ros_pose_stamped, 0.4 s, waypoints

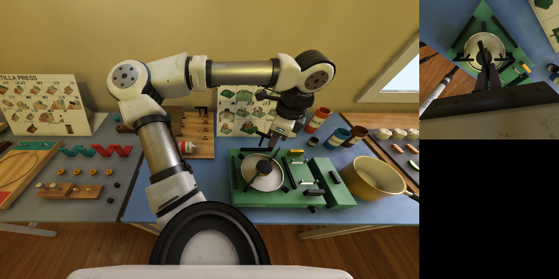R 533 -203 215, 0 -1 -100, 84 -54 1, 6. Base. Head 0 50. Camera 247 0 567, 64 0 -77, 0 -100 0
pose: {position: {x: 0.5333, y: -0.2033, z: 0.2154}, orientation: {x: 0.878, y: 0.479, z: -0.002, w: 0.005}}
gripper: {position: 0.0056}
base: {forward: 0.0000, left: 0.0000, turn_left: 0.000}
head: {pan: 0.001, tilt: 0.872}

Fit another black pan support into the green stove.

pose: {position: {x: 0.4498, y: -0.2656, z: 0.1746}, orientation: {x: 0.914, y: 0.406, z: -0.006, w: 0.007}}
gripper: {position: 0.0000}
base: {forward: -0.0001, left: 0.0000, turn_left: 0.000}
